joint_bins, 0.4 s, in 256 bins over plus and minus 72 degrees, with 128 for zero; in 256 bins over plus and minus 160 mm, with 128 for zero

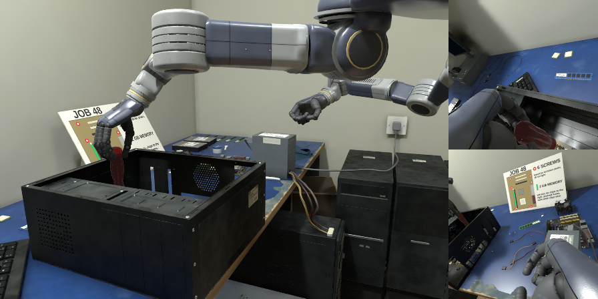R joints 26 66 -58 46 109 -84 -10, 565 -63 214, -59 58 -56, 74 67 -9, 8, tips 18 30 106, 18 64 108, 7 43 74, -10 40 66, -21 40 59. L joints 75 92 -97 80 55 -87 98, 454 582 202, 1 2 -100, 0 -100 -2, 23, tips 16 -28 125, 21 -67 126, 4 -64 125, -13 -59 121, -28 -61 109. Torso joints 670. Base. Camera -421 692 411, 88 -40 -24, -42 -91 -2

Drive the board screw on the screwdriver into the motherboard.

128 128 128 128 128 128 128 22 128 128 128 128 128 128 128 128 128 128 128 128 128 128 128 99 123 133 80 139 91 175 21 128 128 128 128 128 128 128 128 128 128 128 128 128 128 128 129 128 128 128
